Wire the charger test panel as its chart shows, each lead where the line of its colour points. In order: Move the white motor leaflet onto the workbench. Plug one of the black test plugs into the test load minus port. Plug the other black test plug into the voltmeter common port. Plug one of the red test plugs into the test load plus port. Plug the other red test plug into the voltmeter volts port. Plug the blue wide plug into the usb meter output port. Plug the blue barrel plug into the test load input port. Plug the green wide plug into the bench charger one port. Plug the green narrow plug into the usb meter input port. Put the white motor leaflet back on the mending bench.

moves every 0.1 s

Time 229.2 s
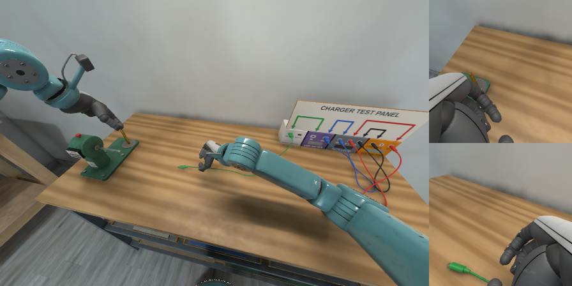C543 R487603335443582498497501600012t517528607i517566608m507544574e581586287 L431567339557582494551459425011t517472607i518435608m506456574e375536265 E500543

hold
hold
hold
hold
R490506504
R479513508
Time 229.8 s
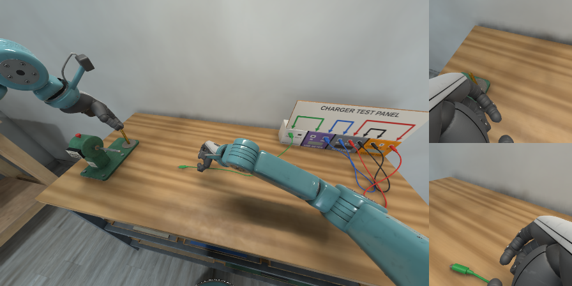C543 R485604336442582498496499600012t517528607i517566608m507544574e579587287 L431567339557582494551459425011t517472607i518435608m506456574e375536265 E500543

R470520511
R467523512499500499500
R472523509e473502502
R480521506e482502500
R489519503
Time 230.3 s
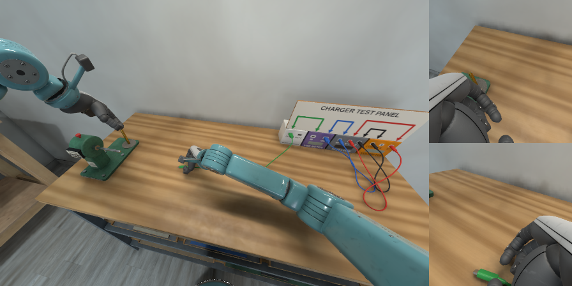C543 R471615341443582497496501600012t517528607i517566608m507544574e566589288 L431567339557582494551459425011t517472607i518435608m506456574e375536265 E500543

R495515500
R498508499
hold
hold
Rt500501500
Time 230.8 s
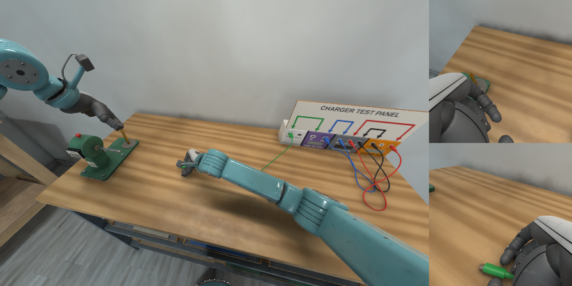C543 R469619341443582497496500600012t517528606i517566607m507544574e564590287 L431567339557582494551459425011t517472607i518435608m506456574e375536265 E500543

hold
hold
hold
Ri500499501
R500501498
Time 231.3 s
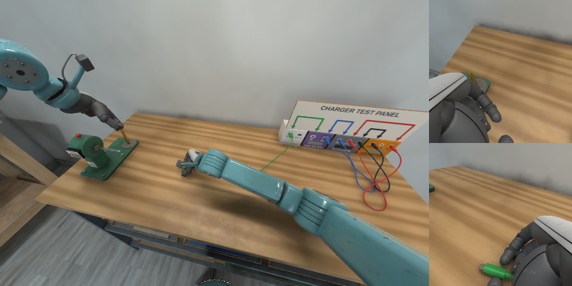C543 R469619341443582497496500600011t518529606i517566608m507544574e564590287 L431567339557582494551459425011t517472607i518435608m506456574e375536265 E500543

R500501496
R501502496
hold
hold
hold
Rt500505500i500494500
